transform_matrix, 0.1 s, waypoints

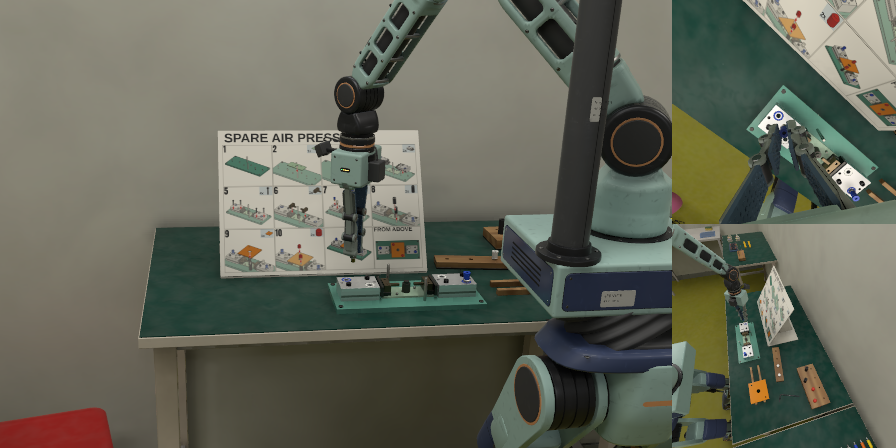R 327 366 108, -1 0 -100, 83 -56 -1, 11. Base. Camera -1107 630 649, 93 -15 -33, -15 -99 3
matrix: 0.564 0.826 -0.007 0.327 0.826 -0.564 0.002 0.366 -0.002 -0.006 -1.000 0.108; gripper: 0.011
base: 0.000 0.000 0.000

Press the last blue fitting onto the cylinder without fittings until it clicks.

matrix: 0.564 0.826 -0.002 0.326 0.826 -0.564 0.004 0.376 0.002 -0.004 -1.000 0.098; gripper: 0.000
